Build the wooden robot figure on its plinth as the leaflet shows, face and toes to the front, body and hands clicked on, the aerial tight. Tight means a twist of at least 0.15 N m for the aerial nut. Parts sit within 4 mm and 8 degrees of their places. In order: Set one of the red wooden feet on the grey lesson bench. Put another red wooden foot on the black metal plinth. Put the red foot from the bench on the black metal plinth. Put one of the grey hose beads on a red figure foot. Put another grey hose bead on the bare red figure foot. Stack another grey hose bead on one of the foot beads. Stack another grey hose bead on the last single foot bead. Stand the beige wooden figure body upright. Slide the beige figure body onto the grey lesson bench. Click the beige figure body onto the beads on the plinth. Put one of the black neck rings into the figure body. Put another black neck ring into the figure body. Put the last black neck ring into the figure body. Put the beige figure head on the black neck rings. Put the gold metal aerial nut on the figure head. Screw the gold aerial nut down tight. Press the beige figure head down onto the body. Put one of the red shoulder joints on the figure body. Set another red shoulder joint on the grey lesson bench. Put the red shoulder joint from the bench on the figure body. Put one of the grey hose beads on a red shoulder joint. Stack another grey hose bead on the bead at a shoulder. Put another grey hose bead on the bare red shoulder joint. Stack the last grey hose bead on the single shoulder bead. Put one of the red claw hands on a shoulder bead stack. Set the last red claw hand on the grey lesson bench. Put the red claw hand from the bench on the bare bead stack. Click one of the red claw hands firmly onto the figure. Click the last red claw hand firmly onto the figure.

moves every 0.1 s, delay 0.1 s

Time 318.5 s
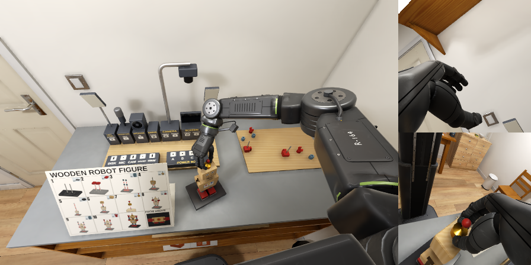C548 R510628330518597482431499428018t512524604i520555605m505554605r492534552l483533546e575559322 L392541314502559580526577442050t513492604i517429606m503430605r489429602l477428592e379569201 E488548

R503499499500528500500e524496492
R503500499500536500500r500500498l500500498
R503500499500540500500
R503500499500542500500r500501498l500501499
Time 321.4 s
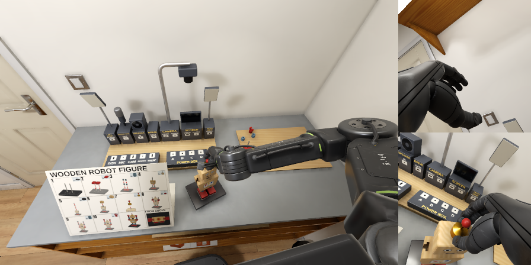C548 R510628330474597501501500600019t512523605i520556605m505554605r492536547l482535543e596570309 L392541314502559580526577442050t513492604i517429606m503430605r489429602l477428592e379569202 E488548

R501499500500465500500t500499500i500502500m500502500
R501499501499453500500t500498500i500503500m500503500
R501499500499444500500t500497500m500504500e516468493
R500499501499442501500
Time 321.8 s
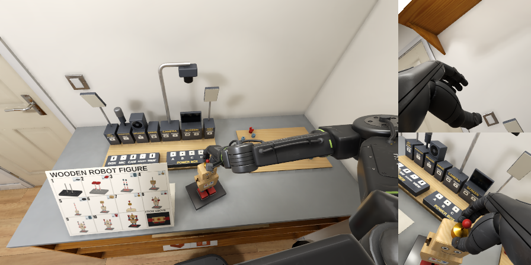C548 R510628330476597492469501595024t512521605i520558605m505558606r492536547l482535543e601565306 L392541314502559580526577442050t513492604i517429606m503430605r489429602l477428592e379569201 E488548

R499498501500446502500m500501500
R499497503501454502500r500500501l500500501
R499497504501459501500
R500497504501458500500
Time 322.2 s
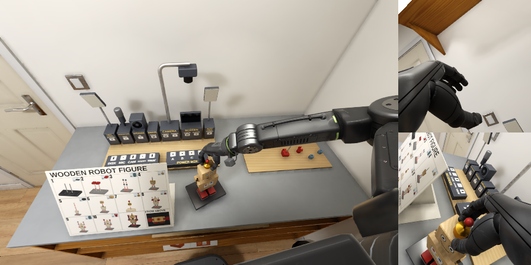C548 R510628329486597478419501559029t512519605i520560605m505561606r492536548l482535543e600553308 L392541314502559580526577442050t513492604i517429606m503430605r489429602l477428592e378569201 E488548

R499498502500452501500r500499502l500500501
R498498499499446502500r500499504l501498503
R497498498499442502500r500500503l500499503
R497498498499440502500t501500500r500500503e460518521
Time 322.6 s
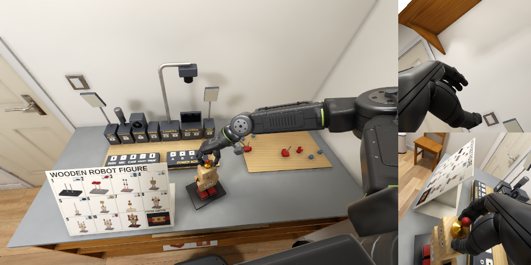C548 R510628331499597475401502511029t512519605i520560605m505560606r492535550l482535545e595554312 L392541314502559580526577442050t513492604i517429606m503430605r489429602l477428592e379569201 E488548

R496499498499440501500l501499503
R497499497499446501500l501499503
R498500497500456500500r500500502e457501517
R500499498500470500500
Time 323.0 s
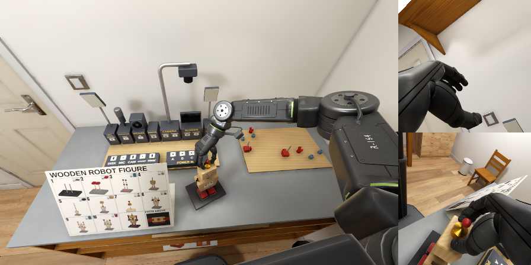C548 R510627330513597478415500447029t513519605i520560605m505560606r492535553l482533548e582560319 L392541314502560580526577442050t513492604i517429606m503430605r489429602l477428592e379569201 E488548

Rl500500501
Rr500499501
R502500499
hold
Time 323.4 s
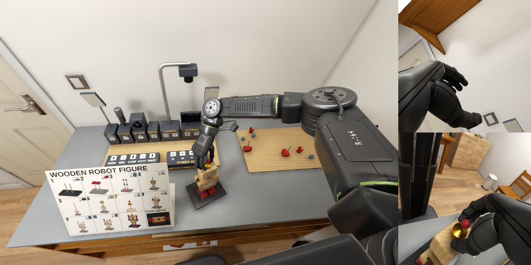C548 R510627330518597482432499427029t513519605i520560605m505560606r492535555l482533550e575559322 L392541314502559580526577442050t513492604i517429606m503430605r489429602l477428592e379569201 E488548

hold
Rt500505500i500496500m500495500
Rt500506500i500495500m500494500
R501500499i500495500m500494500
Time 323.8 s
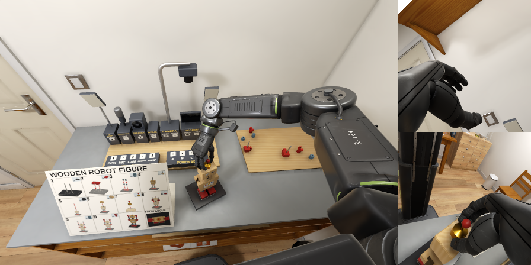C548 R510627330519597482432499427024t513521605i520558605m505557606r492534555l482533550e574559322 L392541314502559580526577442050t513492604i517429606m503430605r489429602l477428592e379569201 E488548

Rt500500499i500494500m500494500
Rt500504499i500498500m500498499
Rt501510497i499496498m500496497r500500499l500500499
Rt501516496i499495498m500494497r500500497l500500498
Ri499494498
Rl501500498
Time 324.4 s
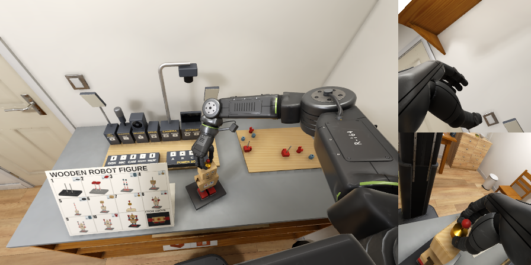C548 R510627330519597482432500427019t513523604i520555605m505554605r492534554l482533549e574559322 L392541314502559580526577442050t513492604i517429606m503430605r489429602l477428592e379569201 E488548

Rt502513496r500500498l501500498
R501499499500502500500r500500498
R502499499500508500500r500500498l500500498
R502499499500516500500
R502500499500527500500m499493497r500500498l500500498e523497492
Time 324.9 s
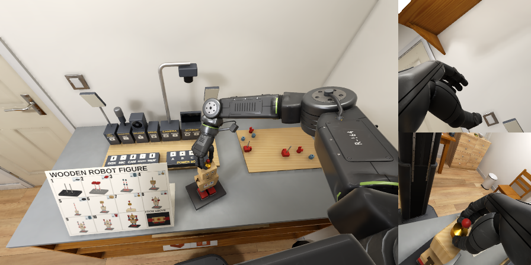C548 R510627330518597481430499429018t513524604i520555605m506555605r492534551l483533546e575559321 L392541314502559580526577442050t513492604i517429606m503430605r489429602l477428592e379569201 E488548

R503500499500535500500
R503500499500540500500
R503500499500541500500r499501498l500501499e534491485
R503500499500542500500
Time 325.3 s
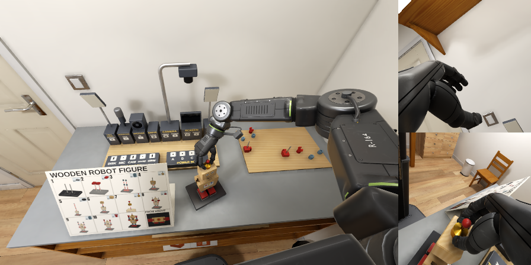C548 R510628330511597477410500457018t512524604i520555605m505554605r492534549l482533544e584558318 L392542314502559580526577442050t513492604i517429606m503430605r489429602l477428592e379569201 E488548

R503500499500542501500
R503500499500542501500
R503500499501542500500
R503500498500541500500e512478492
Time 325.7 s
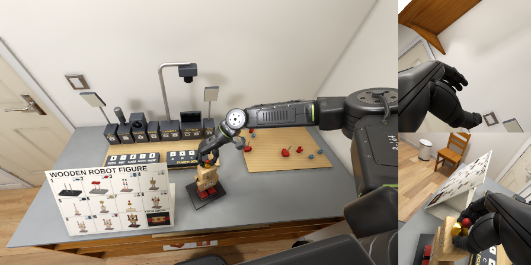C548 R510628330499597474400500503018t513524604i520555605m505554605r491535548l482534544e594554313 L392541314502559580526577442050t513492604i517429606m503430605r489429602l477428592e379569201 E488548

R503500497500539500500e511487492
R502500496499539501500e518507487 Le500500501
R502500496500540501500t501512497i498492498r500501499l500501499e522528482
R502500497500542501500e519535483
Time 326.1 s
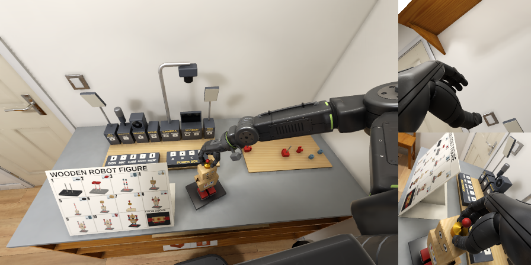C548 R510628330489597477412501547018t512524604i520555605m504554605r491535548l482534544e599549310 L392541314502559580526577442050t513492604i517429606m503430605r489429602l477428592e379569202 E488548

R502500498501543501500
R502500498501544501500
R501500498501544500500
R501500498501544500500e488524506
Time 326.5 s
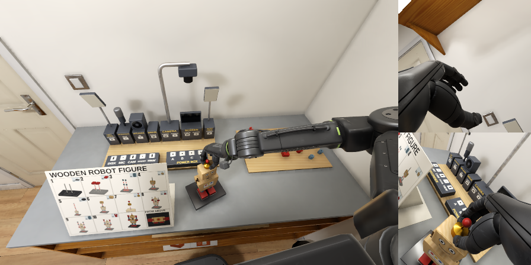C548 R510628330479597485443500582018t512525604i520556605m504555605r491535547l482535543e603560305 L392541314502559580526577442050t513492604i517429606m503430605r489429602l477428592e378569201 E488548

R501500498501542500500e480519512
R501500498501536500500
R501500498500529500500
R501499499500518500500e486507508
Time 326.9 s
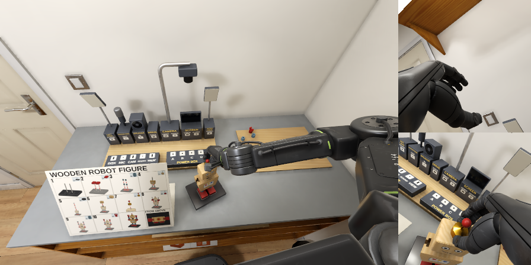C548 R510628330474597497486500599018t512524604i520555605m504554605r491535547l482535543e599567308 L392541314502559580526577442050t513492604i517429606m503430605r489429602l477428592e379569202 E488548

hold
hold
hold
hold
